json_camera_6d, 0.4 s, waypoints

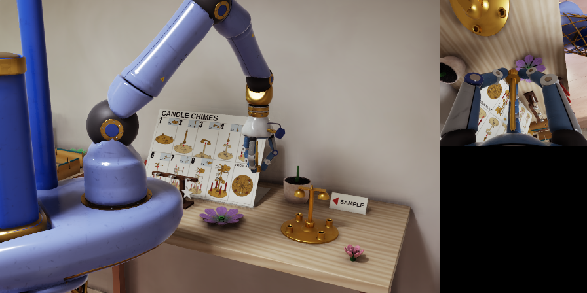R 104 56 1365, -2 97 26, -99 2 -14, 21, tips 0 -20 146, 14 9 147, -16 9 147. Base. Camera 598, 1 -96 -27
{"arm": {"position": [0.104, 0.056, 1.365], "rotation": [0.136, 0.260, -0.956, -0.991, 0.020, -0.135], "gripper": 0.021, "thumb": [0.000, -0.020, 0.146], "index": [0.014, 0.009, 0.147], "middle": [-0.016, 0.009, 0.147]}, "base": [0.000, 0.000, 0.000]}

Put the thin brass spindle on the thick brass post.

{"arm": {"position": [0.203, 0.063, 1.336], "rotation": [0.280, 0.256, -0.925, -0.960, 0.065, -0.272], "gripper": 0.006, "thumb": [0.000, -0.010, 0.142], "index": [-0.001, 0.002, 0.139], "middle": [-0.001, 0.002, 0.140]}, "base": [0.000, 0.000, 0.000]}
